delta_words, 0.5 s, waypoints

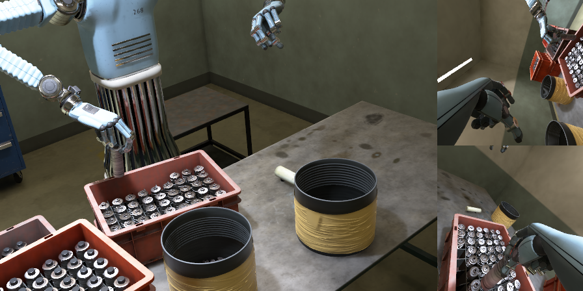R -369 717 1378, -1 100 1, 95 1 -31, 25, tips 17 65 128, 25 105 128, 6 108 127, -10 65 57, -22 63 51. L 112 521 1583, 37 74 -56, 54 32 78, 65, tips 16 -48 128, 25 -130 127, 7 -129 127, -9 -63 72, -21 -61 62. Camera 1793, -5 47 88, 99 10 0

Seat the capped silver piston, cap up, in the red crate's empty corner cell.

R left 74 down 23 near 1 tipaway 2 cw 2 tipleft 4 close 15t501514497i499490498m501488496r500500500l500500501 L left 12 up 7 near 5 tipaway 8 cw 16 tipright 20 close 1t500500500i500500500m500500500r500500500l501500500
